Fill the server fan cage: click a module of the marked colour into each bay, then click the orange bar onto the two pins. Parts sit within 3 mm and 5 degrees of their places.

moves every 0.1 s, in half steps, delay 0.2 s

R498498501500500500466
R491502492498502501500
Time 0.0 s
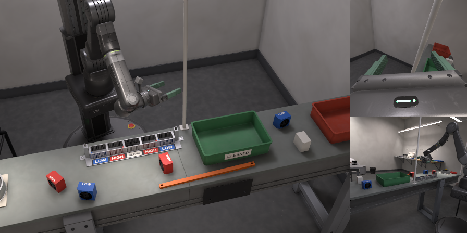C544 R495782579579507561560471425110e426702595

R479508479498506504500
R462518456498512510500
R444526432497520515500
R431532417496524520500
R427534412494526521500
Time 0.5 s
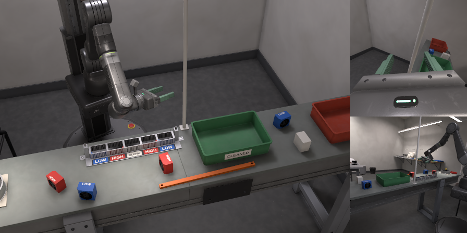C544 R489785572583512555556473422076e423702593

R427534412495526522500
R427534412497524521500
R426534411497524521500
R426534411500524521500
R426534414501524523500
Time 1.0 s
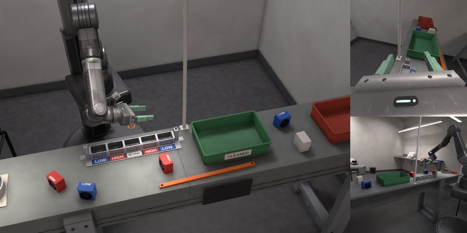C544 R469795548589530535541480411076e413703588

R426534414501524523500
R426534414501524523500
R424534412501524523500
R424534412503524521500
R426534414503524521500
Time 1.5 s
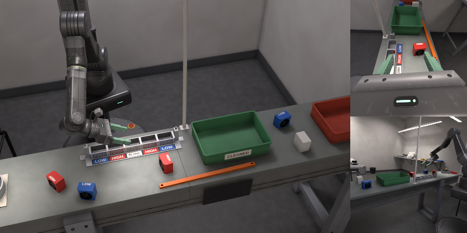C544 R449804523586548516524488404076e404708581

R426534414503522521500
R426532414504522520500
R424534415507522520500
R426536416507522520500
R432536424506520519500
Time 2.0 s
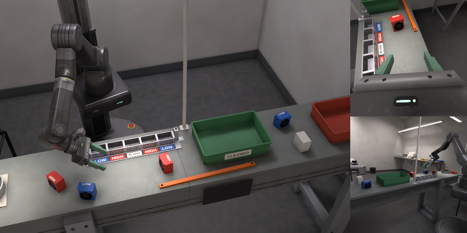C544 R428814499578563501505495400076e397715572

R444534438505516515500
R464528458503510510500
R483518480
R496506495500502503500
R500502500
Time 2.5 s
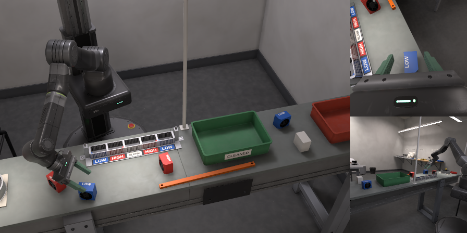C544 R413823483568573495492500400076e392726562

hold
hold
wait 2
R501496504
hold
R501496504
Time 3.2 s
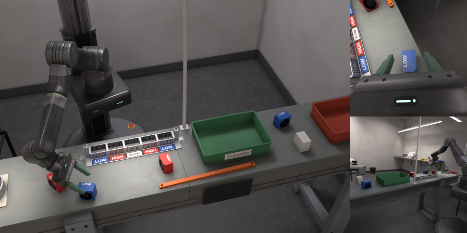C544 R412823482568573494492500400076e392727561

hold
hold
R501502502
R501520502
R503538500
R503542500
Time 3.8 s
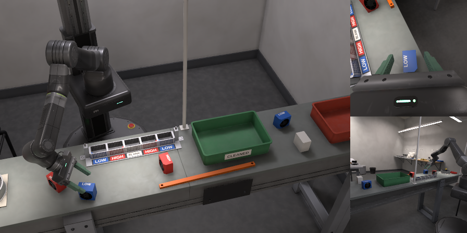C544 R413823483568573494492500400076e392727561

R501534502500500500460
R501524504500500500460
R501512502500500500460
R501504502
R500500503500500500460
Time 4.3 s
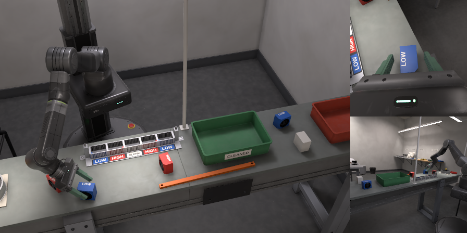C544 R413833482568573494492500400076e392732558

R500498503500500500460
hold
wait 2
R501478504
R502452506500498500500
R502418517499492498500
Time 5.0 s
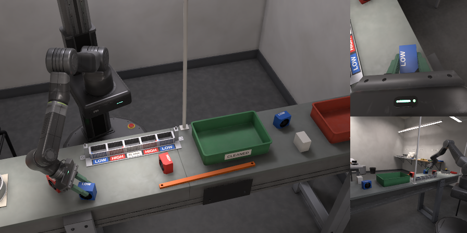C544 R413834482568573495492500400039e392732557

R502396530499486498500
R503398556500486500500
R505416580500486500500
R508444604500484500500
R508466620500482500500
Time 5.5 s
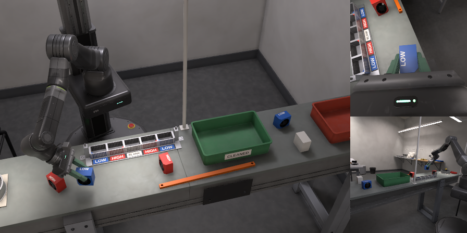C544 R413813489568573500499500400039e393720567

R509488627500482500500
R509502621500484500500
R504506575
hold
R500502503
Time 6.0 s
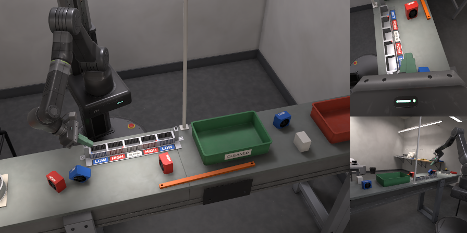C544 R415805519568573509514499401000e395704585

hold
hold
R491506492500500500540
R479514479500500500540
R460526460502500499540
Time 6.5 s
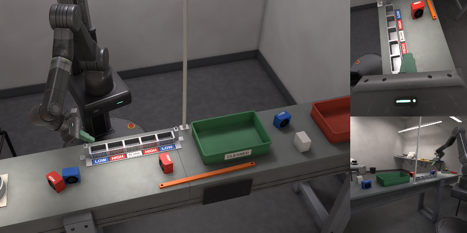C544 R415806522568573510515500401000e395703587

R450536445502500499540
R444544438503498500540
R445544439503498500530
R453542451
R466536466
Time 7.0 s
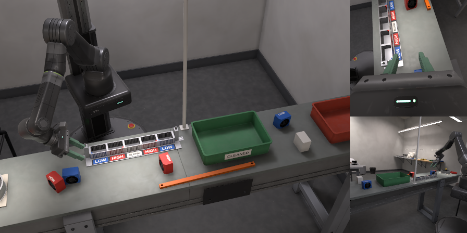C544 R405814510568572512516501401059e389714574

R483522483500500500500
R493510495
hold
R501500502
hold
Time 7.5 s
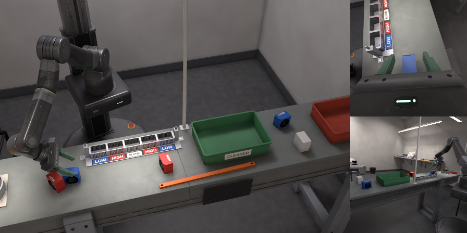C544 R397822502568572513516503401070e384724565

hold
R498516504499500498500
R498534507497498497500
R497546505497498497500
R500544503497498497460
R500534503499498498460
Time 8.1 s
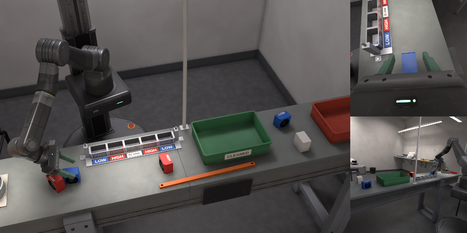C544 R396827502569571513517501401070e383726563

R500520503500500500460
R501508504498500501500
hold
R501498502500500500460
R500498500500500500461
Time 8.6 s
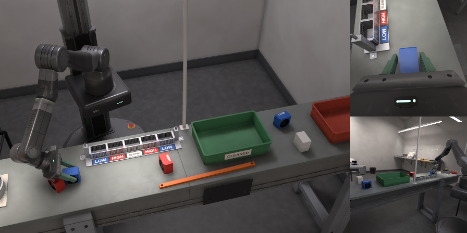C544 R396834502569571513518500402044e382730560

hold
hold
hold
R503484503
R507468502
R523460502498502504500
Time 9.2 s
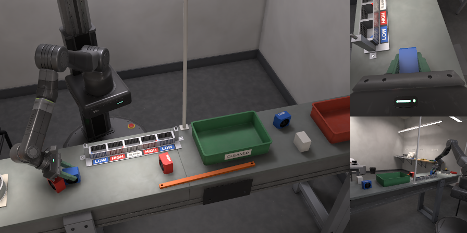C544 R396834502569571513518500402039e382730560

R537462503498502513500
R540474500495506531500
R534492500494510548500
R531502500493512556500
R528504499494512558500
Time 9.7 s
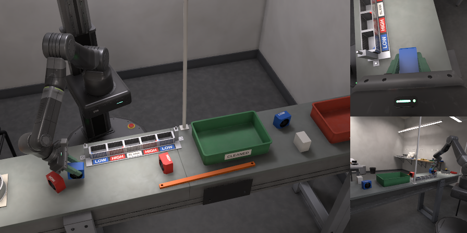C544 R403826502558581509515500401039e390722566

R528506499494514558500
R528508499496514559500
R530508501498512559500
R530506501498512559500
R527508503500514558500
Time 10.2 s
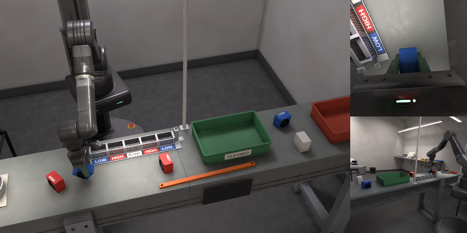C544 R411828501508600501502501400039e410713574

R524508503500514558500
R524510503503512558500
R524512503505512559500
R522518505507512557500
R518522506506512553500
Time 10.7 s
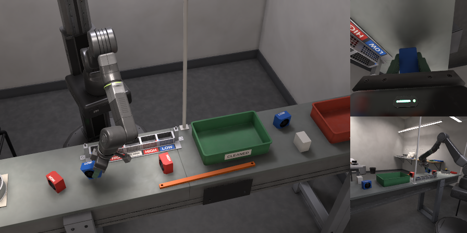C544 R418831501456590504490500400039e429721572

R512528505504508536500
R507532502
R501526502
R500518503500500500500
R500510503
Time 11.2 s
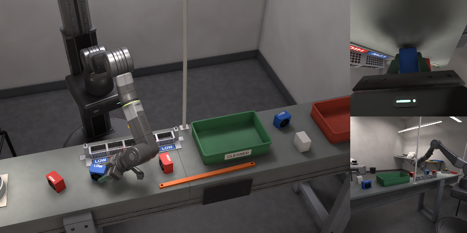C544 R422838502430571512483500401039e443738563

R500506503
hold
R498500501
hold
hold
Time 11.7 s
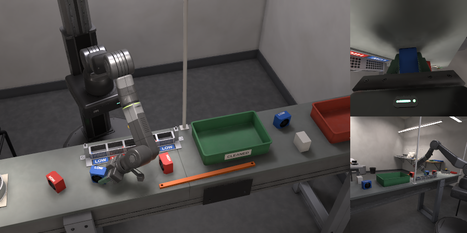C544 R422841502430571512483500401039e444740563

hold
hold
hold
R500498500
hold
R498498501
hold
hold
R498498501500500500515
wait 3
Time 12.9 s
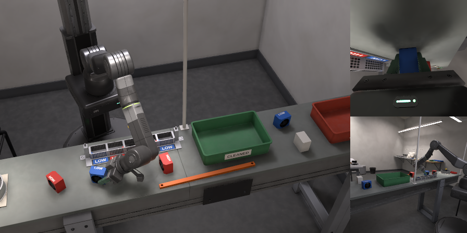C544 R422841502430571512483500401039e443740562

R501500502
hold
R500490503
R500472503499500496500
R501464502497500484522
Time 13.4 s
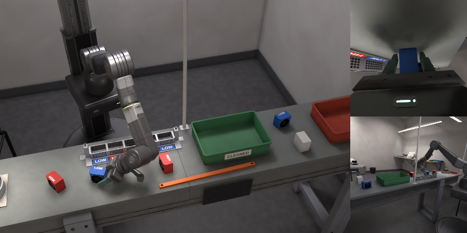C544 R422841502430571512483500401054e444740562

R506470500493500464500
R507478499491500450500
R508478501490500443500
R508478501490500443500
R507476499490500443500
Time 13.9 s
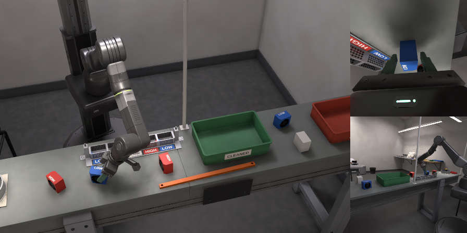C544 R423834502453588508483500401069e437728568

R507476499490500443500
R506476500490500443500
R501476502491500444500
R497476503491500444500
R494478502490500443500
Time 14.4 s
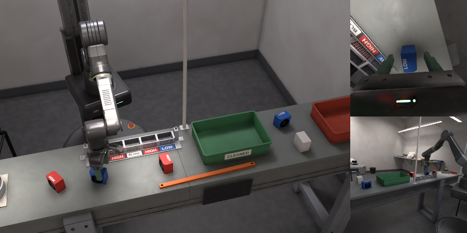C544 R425828501505600499483499401076e421714576

R490480503492500441500
R490484503493500446500
R490490503492500451500
R493496504494500463500
R497502503496500477500
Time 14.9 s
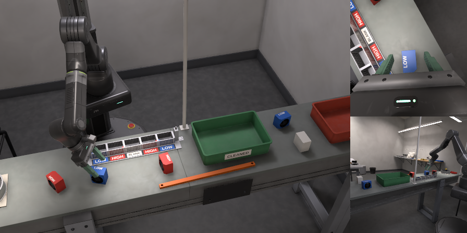C544 R423823502553584491483500401076e404711577

R501504502
hold
hold
R498518504
R498536504
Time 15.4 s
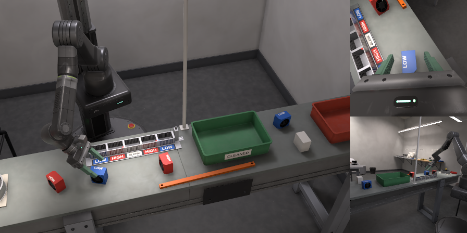C544 R422824502564576489483500401076e398713574

R500542503
R500534503500500500460
R500524503498498501460
R500514503500500500460
R500504503500500500500
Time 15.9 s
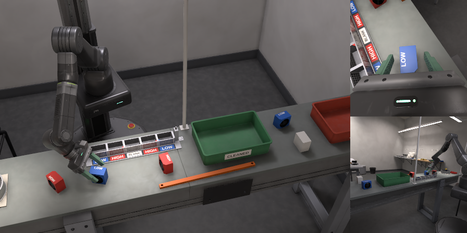C544 R421833502564576489483500401076e397717570

R500500503500500500460
R501498502500500500460
R501498502500500500490
R503498503498500501490
R501498504498500501490
R500498503
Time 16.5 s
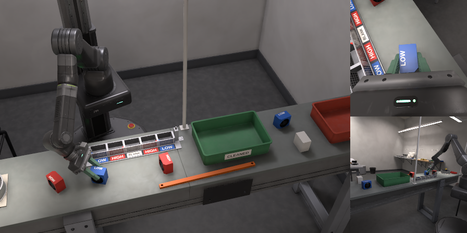C544 R421834502564576490484500401039e397718569

hold
hold
R501478502500498500500
R501456504500496500500
R500428516499490498500
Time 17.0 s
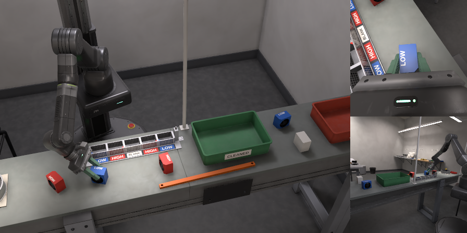C544 R421834502564576489484500401039e397718569

R498412528500482497500
R494418545500478497500
R491438563500478500500
R489460586500476500500
R487480601500476500500
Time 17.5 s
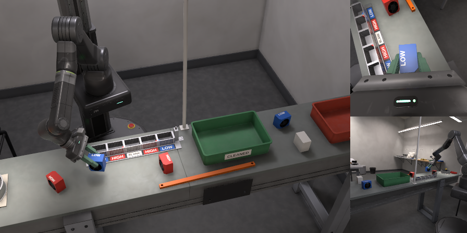C544 R421817507566575497495500400039e397710578

R485504602501476502500
R484520595501476502500
R489532570501480502500
R494538545500486500500
R498536523500490500500
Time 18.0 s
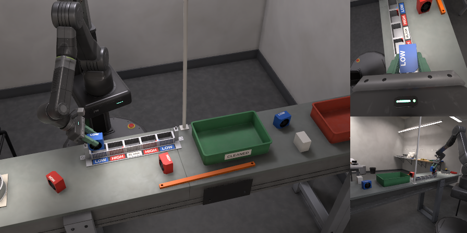C544 R417813532564576511517500401039e396702589

R499526508
R500512503
hold
R500498503498500501500
hold
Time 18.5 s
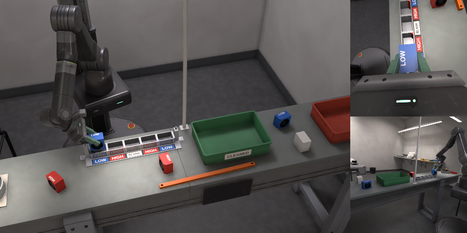C544 R416821538563576516524500403039e396704586

hold
R501506502
R503514500
R503520500
R501524502
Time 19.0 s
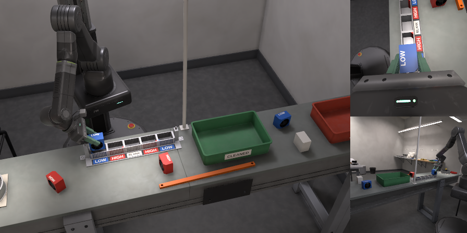C544 R416822538563576516525500403039e396704585

R501526504
R500528503
R498528501
R498530501
R498532501
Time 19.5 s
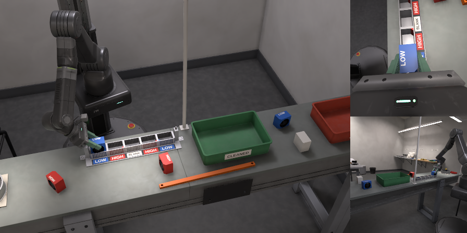C544 R416828538563576516525500403039e396707581

R498534501
R498526501
R498520501500500503500
R500508503
R500496503
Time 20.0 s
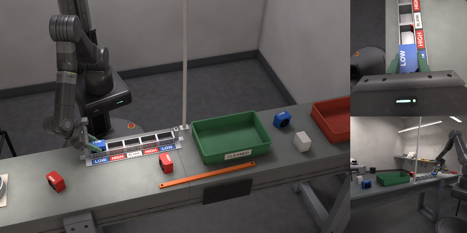C544 R416833538564575516525500403039e395710577

R498494501
R498494501
hold
hold
R500498503500500500500
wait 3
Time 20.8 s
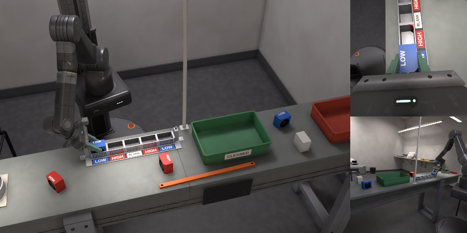C544 R416833538563576516525500403039e395710578

R500498503500500500513
hold
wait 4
R501492502
R500476500498502501500
R495458494498508501524
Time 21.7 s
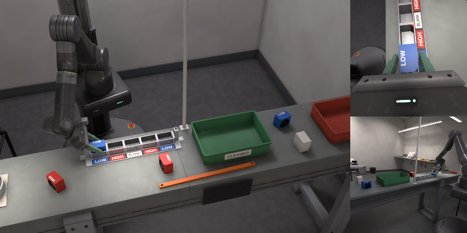C544 R416832538563576516525500403052e395710578

R484446482500520500500
R472444464502532499500
R455452441500542497500
R440464425499550498500
R430478415499552498500
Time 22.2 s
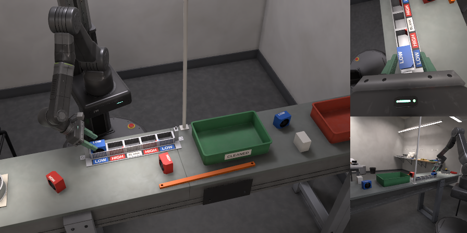C544 R413822533565576507511500401067e394704585

R426488411499552498500
R425498409499554498500
R426504411499554498500
R426512414499554498500
R434518423497548500500
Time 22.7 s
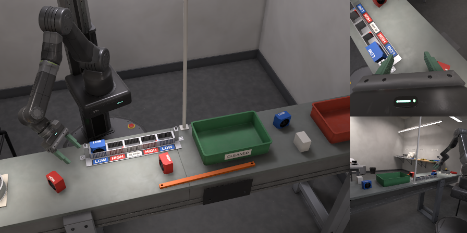C544 R394817510562575476464500407076e385706585

R454526447498536501500
R475526471498522501500
R491520489498512501500
R497512500
R501506502501502502500
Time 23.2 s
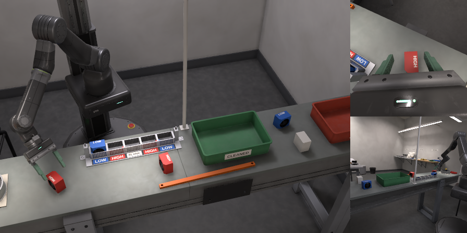C544 R380822493550574455432500426076e380711579

hold
R501498502500500500500
hold
R500504503
R501520504500498500500
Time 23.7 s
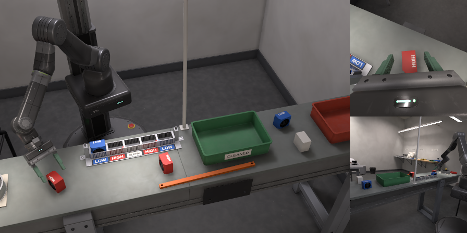C544 R379824492548574454430500428076e380712578

R500534506
R500538503500498503500
R500532503500500503460
R501520502500500500460
R500508503500500500460
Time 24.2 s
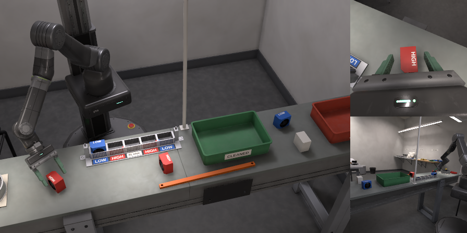C544 R379831493548575454431500427076e378715575

R500502503
R503500503500500500460
R501498502500500500460
R501498502500500500490
R501498502500500500490
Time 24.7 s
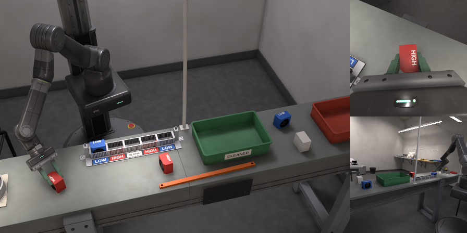C544 R379834493548575454431500428040e378717573

R500498503500500500490
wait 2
R501478502499504498500
R501452502499510498500
R503422503496528498500
R507404505493548495500
R515398514489556494500
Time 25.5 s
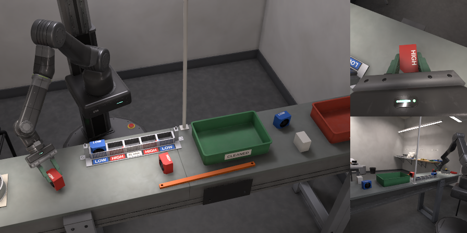C544 R379827493546574451427500432039e379714576

R525404520486556493500
R536416530481556493500
R545430537478554493500
R548450543480550496500
R548464543482546497500
